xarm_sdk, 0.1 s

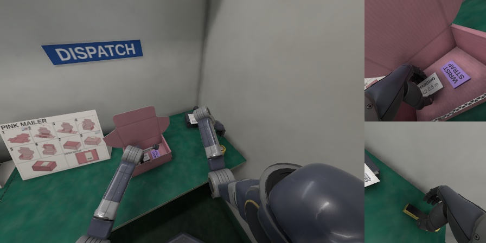R 512 -427 896, -1 -1 -100, 3 -100 1, 52, tips 15 14 124, 21 80 126, 4 81 125, -12 82 122, -27 81 111. L 572 22 823, 2 0 -100, -100 -5 -2, 44, tips 16 -20 124, 21 -79 125, 4 -79 125, -13 -80 121, -27 -75 109. Base. Camera 112 -36 1455, 69 -31 -65, -41 -91 0
right.set_servo_cartesian([512.3, -427.1, 895.9, 179.4, 0.6, 1.7])
right.set_gripper_position(458)
right.move_thumb(15.0, 14.0, 124.4)
right.move_index(21.0, 80.5, 125.6)
right.move_middle(4.3, 80.9, 125.2)
right.move_ring(-12.2, 82.4, 121.8)
right.move_little(-26.6, 80.8, 111.0)
left.set_servo_cartesian([571.6, 22.4, 822.5, -179.0, -0.1, -87.0])
left.set_gripper_position(392)
left.move_thumb(16.1, -19.6, 124.0)
left.move_index(21.1, -78.6, 125.3)
left.move_middle(3.6, -79.0, 125.2)
left.move_ring(-12.6, -79.9, 121.4)
left.move_little(-27.4, -74.5, 109.3)
base.move(0.0, 0.0, 0.0)

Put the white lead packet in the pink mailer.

right.set_servo_cartesian([511.5, -431.9, 882.3, 179.2, 0.2, 0.5])
right.set_gripper_position(475)
right.move_thumb(15.0, 12.9, 124.5)
right.move_index(21.0, 81.0, 125.6)
right.move_middle(4.3, 81.0, 125.2)
right.move_ring(-12.3, 82.7, 121.7)
right.move_little(-27.7, 84.0, 109.0)
left.set_servo_cartesian([571.2, 22.2, 818.9, -178.9, -0.2, -87.1])
left.set_gripper_position(274)
left.move_thumb(16.1, -21.5, 124.0)
left.move_index(21.1, -77.7, 125.3)
left.move_middle(3.6, -78.5, 125.2)
left.move_ring(-12.5, -79.9, 121.4)
left.move_little(-27.4, -74.5, 109.4)
